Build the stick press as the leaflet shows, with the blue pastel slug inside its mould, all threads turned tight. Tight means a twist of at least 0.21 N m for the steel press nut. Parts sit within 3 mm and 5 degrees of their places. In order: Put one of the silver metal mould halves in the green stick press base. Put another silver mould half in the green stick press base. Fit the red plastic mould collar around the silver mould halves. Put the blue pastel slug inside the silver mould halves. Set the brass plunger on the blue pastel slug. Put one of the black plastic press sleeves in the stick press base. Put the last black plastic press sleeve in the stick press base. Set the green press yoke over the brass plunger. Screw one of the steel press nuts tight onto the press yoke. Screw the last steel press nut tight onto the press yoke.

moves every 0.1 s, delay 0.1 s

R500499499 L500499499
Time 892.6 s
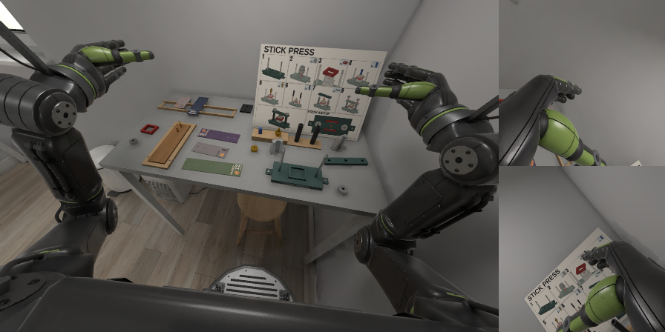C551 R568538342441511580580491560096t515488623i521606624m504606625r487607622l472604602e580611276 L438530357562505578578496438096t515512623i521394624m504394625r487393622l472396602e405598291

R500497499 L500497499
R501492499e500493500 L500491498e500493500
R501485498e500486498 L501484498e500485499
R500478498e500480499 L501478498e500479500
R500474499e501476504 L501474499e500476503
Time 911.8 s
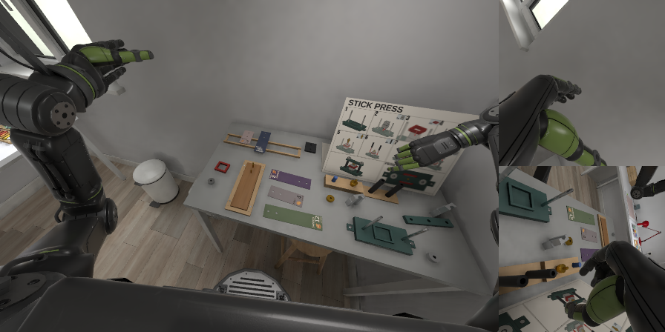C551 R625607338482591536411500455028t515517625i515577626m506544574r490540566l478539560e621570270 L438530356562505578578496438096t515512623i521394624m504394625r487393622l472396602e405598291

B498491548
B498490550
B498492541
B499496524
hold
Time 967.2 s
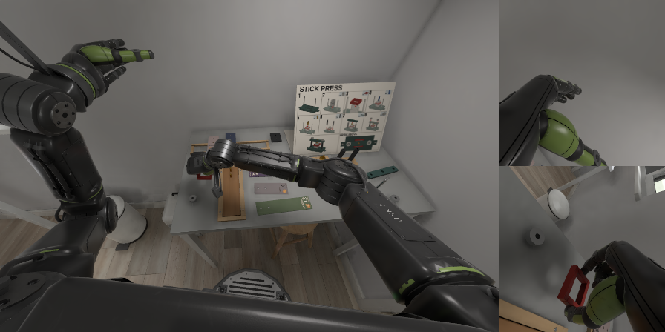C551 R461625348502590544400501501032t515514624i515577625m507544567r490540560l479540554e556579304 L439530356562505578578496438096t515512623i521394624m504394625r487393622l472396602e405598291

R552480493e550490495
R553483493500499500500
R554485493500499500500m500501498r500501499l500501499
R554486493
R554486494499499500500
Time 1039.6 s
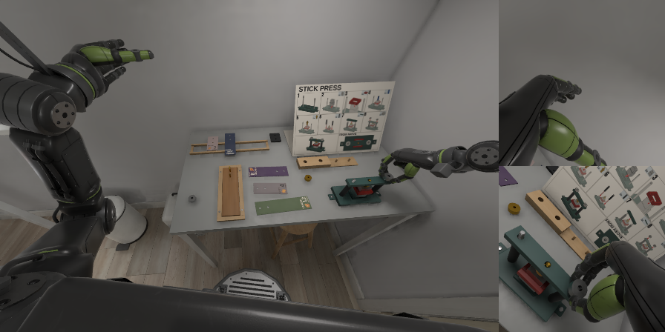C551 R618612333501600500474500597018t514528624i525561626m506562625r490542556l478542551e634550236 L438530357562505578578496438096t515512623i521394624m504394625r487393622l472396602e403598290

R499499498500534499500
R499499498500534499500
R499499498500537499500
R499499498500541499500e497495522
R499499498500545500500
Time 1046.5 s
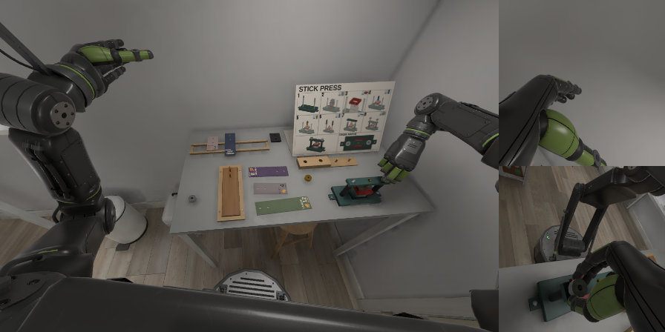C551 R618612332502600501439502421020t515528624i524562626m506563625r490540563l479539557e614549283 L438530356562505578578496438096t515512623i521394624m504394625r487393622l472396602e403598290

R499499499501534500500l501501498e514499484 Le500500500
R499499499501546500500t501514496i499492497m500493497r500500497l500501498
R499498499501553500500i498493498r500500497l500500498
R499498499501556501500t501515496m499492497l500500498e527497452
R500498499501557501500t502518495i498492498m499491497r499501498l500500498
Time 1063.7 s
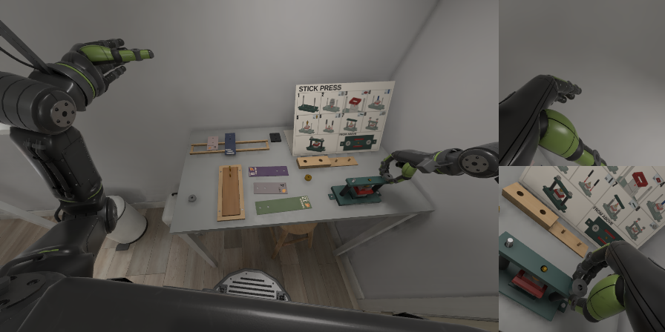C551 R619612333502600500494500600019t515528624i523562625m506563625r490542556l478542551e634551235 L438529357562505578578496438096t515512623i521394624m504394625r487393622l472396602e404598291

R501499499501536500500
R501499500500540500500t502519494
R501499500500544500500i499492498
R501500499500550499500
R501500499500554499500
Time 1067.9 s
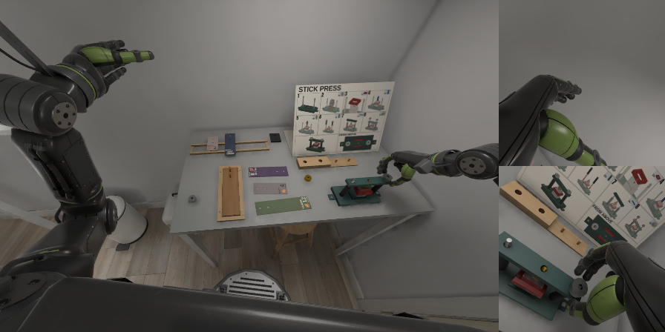C551 R619613333502600500483501599035t515522624i524572625m506572625r490540566l479539560e634549236 L438530357562505578578496438096t515512623i521394624m504394625r487393622l472396602e404598290

R499499499500469500500
R498499499500475500500
R498498499501486500500
hold
hold
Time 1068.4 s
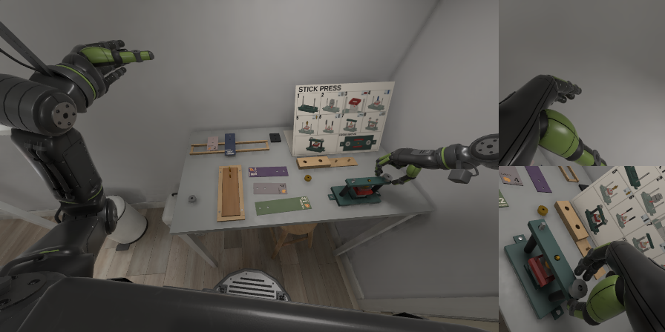C551 R619613333502600501440501580035t515522624i524572625m506572625r490540566l479540560e633548241 L438530357562505578578496438096t515512623i521394624m504394625r487393622l472396602e404598290

hold
hold
Rt500502500i500499500m500498500
Rt500504500i500496500m500496500
R499499500t500504500m500496500
Rt500504500i500496500m500496500
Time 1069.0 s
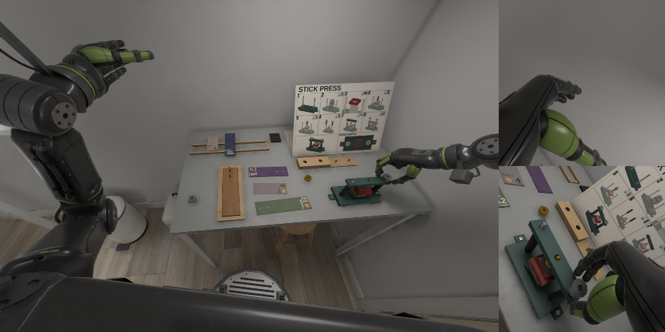C551 R619613333502600501440501580030t515524624i524570625m506569625r490540566l479540560e633548241 L438530357562505578578496438096t515512623i521394624m504394625r487393622l472396602e404598290

Rt500504500i500496500m500496500
Rt500499500m500496500
Ri500496500m500496500
Ri500496500m500496500
Rm500496500
Ri499496500m500495500
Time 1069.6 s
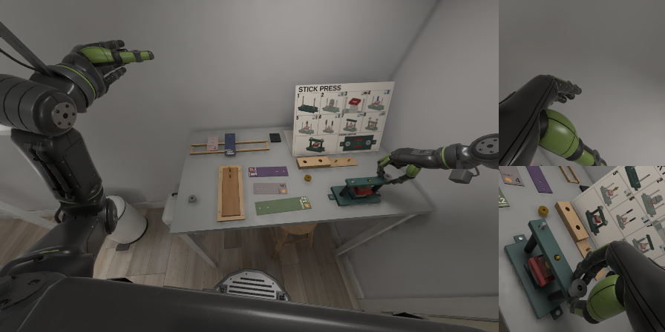C551 R619613333502600501440501580024t515524624i524563625m506563625r490540566l479540560e633548241 L438530357562505578578496438096t515512623i521394624m504394625r487393622l472396602e404598290

Rt500504500i499500500m500499500
R499499498t501516496i499494498m500494497r500500498l500500498
Rt502527492i498489496m500489494r500500497
Rt503531488i498485494m499485492l501500497
Rr500500497
R499498499499507500500t504531488i497484494m499484492r500500497l501500498
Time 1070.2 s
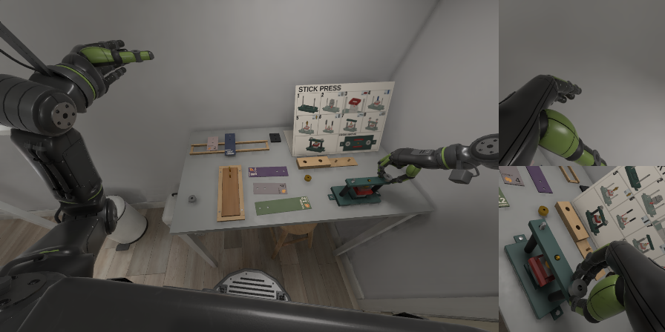C551 R618613333502600501440501580018t514528624i524561625m506561625r490540564l479540557e633548241 L438530357562505578578496438096t515512623i521394624m504394625r487393622l472396602e404598290

R499498499499518501500t505531488i497483494l500500498
R499499499500526501500r500500497l500500498
R499499499500531500500
R499499499500534499500m500484493r500500497l500501498
R499499499500534500500
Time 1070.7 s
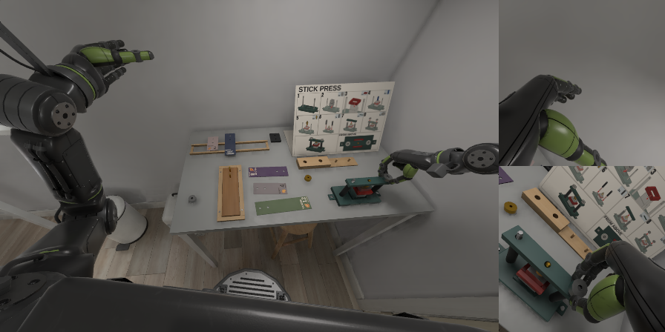C551 R619613333501600500478500598018t514528624i524561625m505561625r490540560l479540554e634549237 L438530357562505578578496438096t515512623i521394624m504394625r487393622l472396602e404598290

R499499499500534500500
R499499500500534499500t506532487r500501498l500501498
R499499500500536499500
R499499500500538500500
R499498500500536499500r499501499
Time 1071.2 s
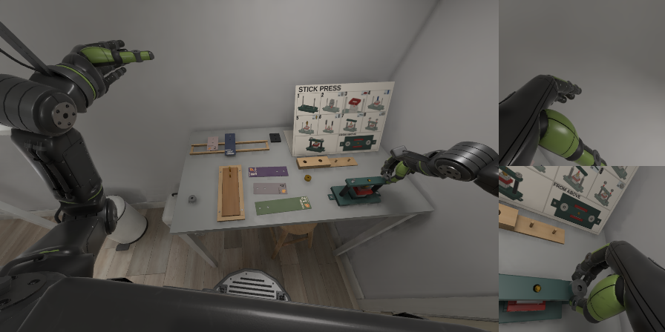C551 R619613333500600500542499591018t514528624i524561625m505561625r490541557l478541552e634549238 L438530357562505578578496438096t515512623i521394624m504394625r487393622l472396602e404598291

R499498500499532499500
R499499500499530499500
R499498500500530500500r500502499
R499498500500529500500e492494527
R499499500499529499500
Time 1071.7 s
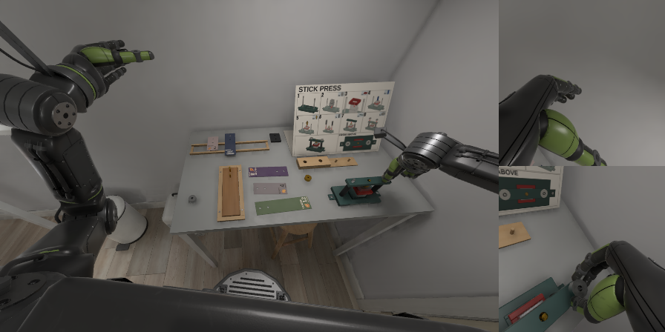C551 R619613333500600501586499551018t511528624i524560625m505561625r490542556l478541551e631548251 L438530357562505578578496438096t515512623i521394624m504394625r487393622l472396602e404598290

R499498499499530499500t510533487
R499498499499530500500
R500499499499530500500e488495526
R500499497499529500500t510532487i497487494m500481490
R500498497500529500500
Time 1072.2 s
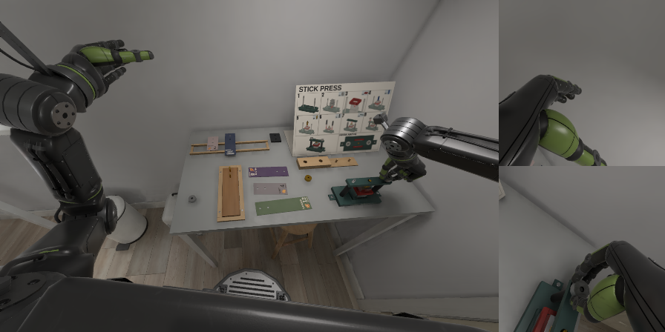C551 R619613333501600501600499498017t512529624i524558624m506563626r490543556l478541551e626546265 L438530356562505578578496438096t515512623i521394624m504394625r487393622l472396602e404598290

R499499497500529500500e488500520
R499499497499526500500
R499498497499519500500
R498498497500502500500t513532487i497489496m496478490
R498498497500486500500
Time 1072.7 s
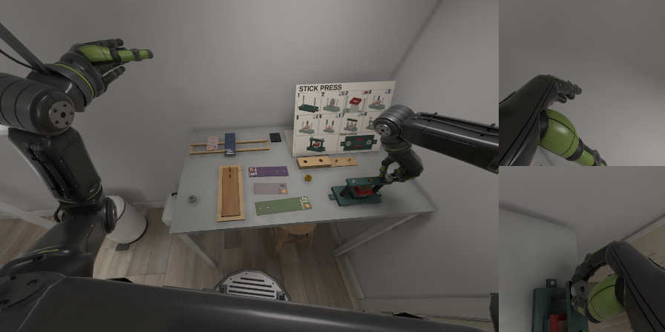C551 R619612333501600501591499458016t510529623i524557624m509564626r490543556l478541551e621545274 L438530356562506578578496438096t515512623i521394624m504394625r487393622l472396602e404598290

R498498496500486500500
hold
hold
Rt512532486i497488494
Rt510526491i498490496m497483492
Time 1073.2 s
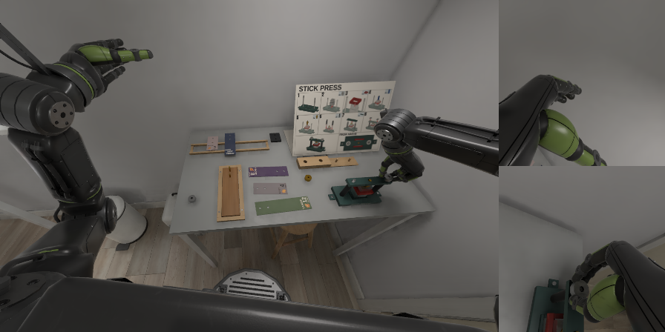C551 R619612333501600501596499472017t514529624i523558625m508563626r490543556l478541551e622545271 L438529356562505578578496438096t515512623i521394624m504394625r487393622l472396602e404598290

R499499497t504510498i499496499m499493498
Rt499499500i500501500m501501500
Rt499497500i500503500m501503500
Rt499496500i500505500m501505500
R499499497499495500500t500492500i500512500m499509499r500499502l500499503
R499499498500488500500t500494500i500513500m499506499r500498506
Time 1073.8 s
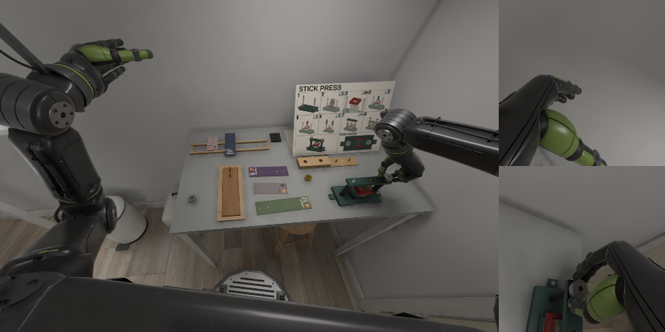C551 R619612333501600501596499472025t514525624i524563625m508568626r490543556l478541551e623545272 L438529356562505578578496438096t515512623i521394624m504394625r487393622l472396602e404598290

R499499499500480501500t501498500r500498505l501497504
R499499500500475501500i500502500m499500500r500497505l501499504
R499499500500477500500r500498504l500500503e507497486
R499498500500483500500l500500503
R499498500501491500500r500500502
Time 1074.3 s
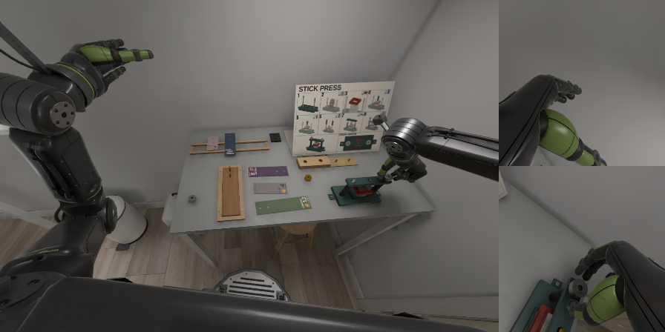C551 R618613333501600500600499510036t515521624i524572625m507572625r490539563l478540557e626545265 L438530356562505578578496438096t515512623i521394624m504394625r487393622l472396602e404598291

R500499499501497500500
Rr500501501l501500501
Rr500501501
Rt500504500i500497500m500495500r500501501l500500501
Rt500505500i500496500
Rm500495500
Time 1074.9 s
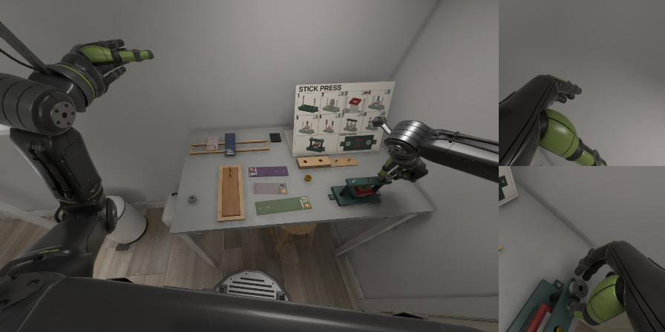C551 R619613333501600501599499515035t515522624i524572625m506572625r490540565l479539559e627544263 L438530357562505578578496438096t515512623i521394624m504394625r487393622l472396602e404598290

Rt500504500i500496500m500495500
Rt500504500i500497500m500495500
Rt500499500i500496500m500495500
Ri500496501m500497500
Rm500500499
